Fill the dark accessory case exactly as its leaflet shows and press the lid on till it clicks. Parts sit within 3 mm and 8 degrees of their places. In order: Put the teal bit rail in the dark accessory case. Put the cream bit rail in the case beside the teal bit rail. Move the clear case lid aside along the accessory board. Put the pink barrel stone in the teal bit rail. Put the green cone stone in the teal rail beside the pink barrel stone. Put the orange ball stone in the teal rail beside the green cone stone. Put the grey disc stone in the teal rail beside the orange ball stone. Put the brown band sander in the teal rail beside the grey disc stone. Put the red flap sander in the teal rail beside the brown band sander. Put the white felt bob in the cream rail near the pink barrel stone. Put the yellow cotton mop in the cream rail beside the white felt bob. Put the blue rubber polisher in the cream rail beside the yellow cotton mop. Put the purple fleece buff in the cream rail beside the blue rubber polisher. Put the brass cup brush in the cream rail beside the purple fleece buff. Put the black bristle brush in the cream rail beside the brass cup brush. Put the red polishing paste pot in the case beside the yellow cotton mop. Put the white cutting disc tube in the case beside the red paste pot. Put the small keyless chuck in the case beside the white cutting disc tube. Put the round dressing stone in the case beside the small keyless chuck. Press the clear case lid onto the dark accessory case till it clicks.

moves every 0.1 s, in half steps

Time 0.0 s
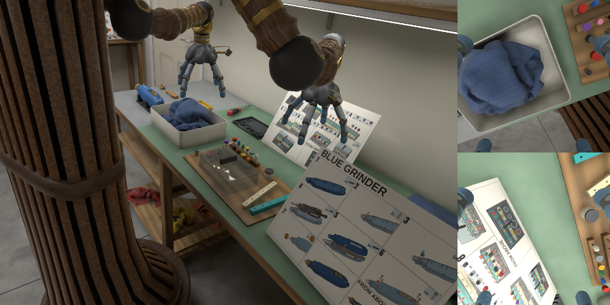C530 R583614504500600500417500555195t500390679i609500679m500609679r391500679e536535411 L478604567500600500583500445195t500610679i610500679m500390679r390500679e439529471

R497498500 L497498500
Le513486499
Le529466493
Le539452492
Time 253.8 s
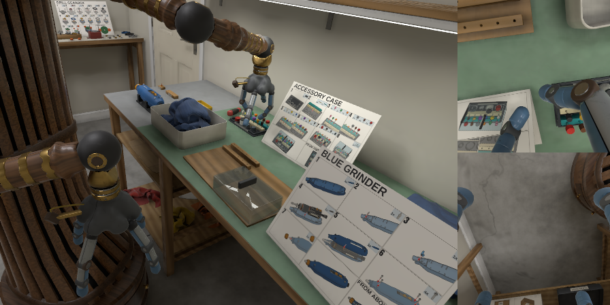C530 R443649386500600500533500594195t500390679i609500679m500609679r391500679e341596370 L538629566500600500406500533027t500523679i646500658m500477679r354500658e478530486

Lt500546508i480500514m500450508r520500514
Lt500564503i471500517m500431502r529500517
Lt500557496i473500514m500433494r527500514
Lt500542492
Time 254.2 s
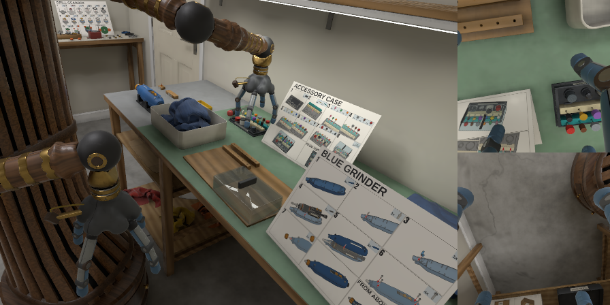C530 R443649386500600500533500594195t500390679i609500679m500609679r391500679e341596370 L538629566500600500406500533157t500588685i618500675m500411685r382500675e478530486

Lt500524494
Lt500512496
hold
Lt500501499
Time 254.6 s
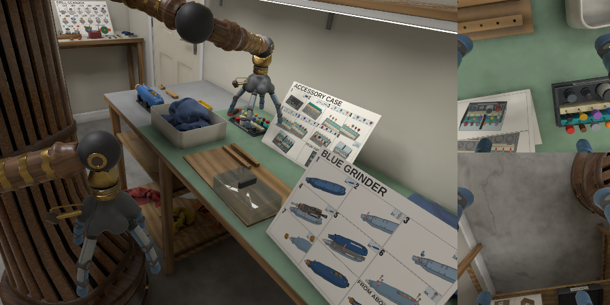C530 R443649386500600500533500594195t500390679i609500679m500609679r391500679e341596370 L538629566500600500406500533195t500611679i611500678m500391679r389500678e478530486

L499500499t500491500i495500501m500504500r506500501
L496500490t500486500i489500500m500510499r511500500e499494496
L497498481t500488500i488500500m500511500r512500500
L496498474t500492500i489500500m500511500r511500500
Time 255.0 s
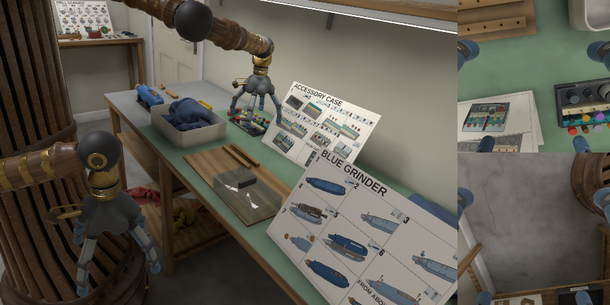C530 R443649386500600500533500594195t500390679i609500679m500609679r391500679e341596370 L538629563500600500406500533179t500599679i600500679m500400679r400500679e477529484

L493500468500498500500t500495500i489500500m500512500r512500500
L493500463t500495500i489500500m500511500r512500500
L494500457t500495500i489500500m500511500r511500500
L493498450499498501500t500493500i489500500m500511500r512500500e479494473
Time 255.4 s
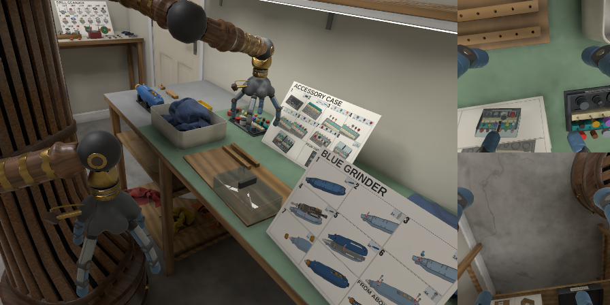C530 R443649386500600500533500594195t500390679i609500679m500609679r391500679e341596370 L537630555500600500405500533158t500592679i587500679m500413679r414500679e473529479

L491496446t500492500i489500500m500511500r512500500e476490470
L493496444500498500500t500492500i489500500m500511500r512500500e473488467
L493494444500496500500t500491500i488500500m500512500r512500500
L493492444t500491500i488500500m500512500r512500500
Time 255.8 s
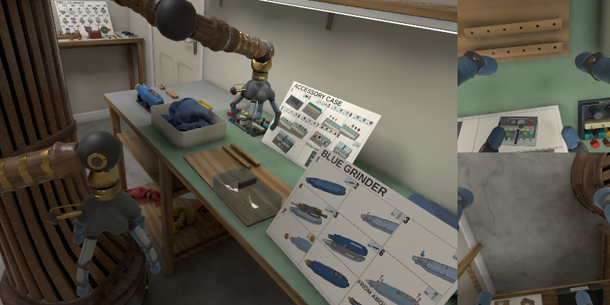C530 R443649386500600500533500594195t500390679i609500679m500609679r391500679e341596370 L535629542500600500405500530134t500581679i573500679m500427679r428500679e466526471

L492492443500498500500t500491500i488500500m500512500r512500500
L492492443500496500500t500491500i488500500m500512500r512500500e472490472
L493490444t500490500i488500500m500512500r512500500e473486473
L493488444499498501500t500488500i488500500m500512500r512500500e476484476
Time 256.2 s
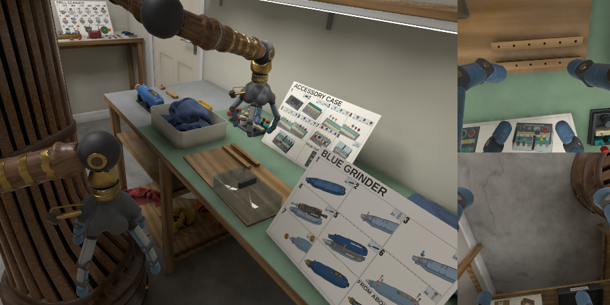C530 R443649386500600500533500594195t500390679i609500679m500609679r391500679e341596370 L534627529500600500404500528108t500569679i559500679m500442679r443500679e459524464

L492488443499496501500t500488500i487500500m500513500r512500500
L494488443499496499500t500488500i487500500m500513500r512500500
L493490444500496500500t500488500i487500500m500513500r512500500
L492488443500496500500t500487500i487500500m500513500r513500500e473488479
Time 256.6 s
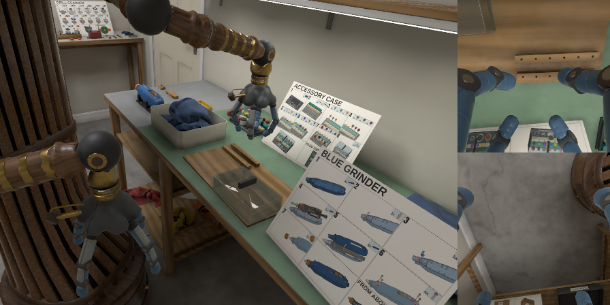C530 R443649386500600500533500594195t500390679i609500679m500609679r391500679e341596370 L532625516500600500403500525077t500554679i544500679m500457679r457500679e452522458

L493488444t500487500i487500500m500513500r513500500e474486480
L493490444500498500500t500487500i488500500m500512500r511500500e477490483
L493492444499496501500t500487499i494500499m500506499r506500499
L492492443t500487499i495500499m500504499r504500499
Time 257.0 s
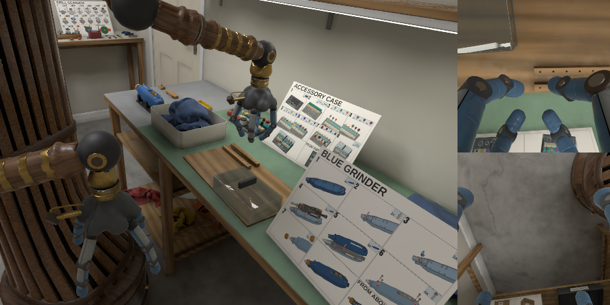C530 R443649386500600500533500594195t500390679i609500679m500609679r391500679e341596370 L531622503500600500403500523047t500537679i530500679m500470679r470500679e446519453

L492494443499496499500t500498499i494500498m500505498r505500498
L492494443t500500501i499500500m500501500r501500500e477494486
L493496442500498500500t500497500e478494488
L494498443500496500500t500496499i498500499m500502499r502500499e479498489
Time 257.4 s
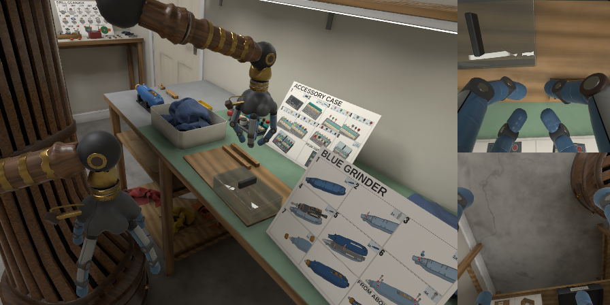C530 R443649386500600500533500594195t500390679i609500679m500609679r391500679e341596370 L529621490500600500402500520039t500532679i527500678m500473678r473500678e439517450

L493500444t500499500i501500501m500499501r500500501e481502490
L493502444500498500500t500500501i499500500m500501500r500499500e482504492
L492506443500498500500t500497499i496500498m500504498r504500498e482502492
L491508446t500498500i501500500m500499500r499500500
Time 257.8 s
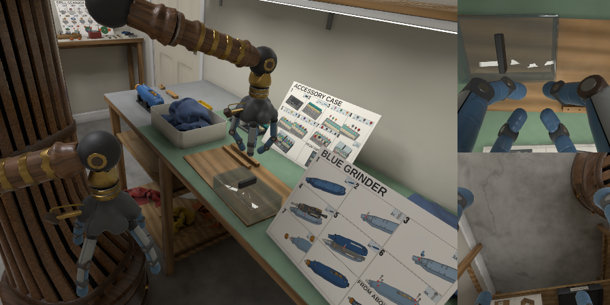C530 R443649386500600500533500594195t500390679i609500679m500609679r391500679e341596370 L528622477500600501402500518035t500529679i526500678m500474678r474500678e434517447

L493510447497498500500
L494512452t500500501
L495516459500498500500
L496518466
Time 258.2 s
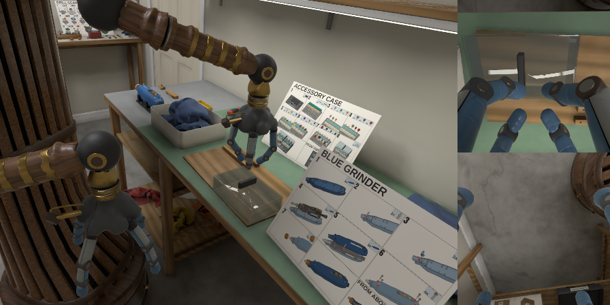C530 R443649386500600500533500594195t500390679i609500679m500609679r391500679e341596370 L527625466500600501401500517036t500528679i528500679m500472679r473500678e431519446

L494520470
L496522477e503512503
L497522484e503508503
L498522491
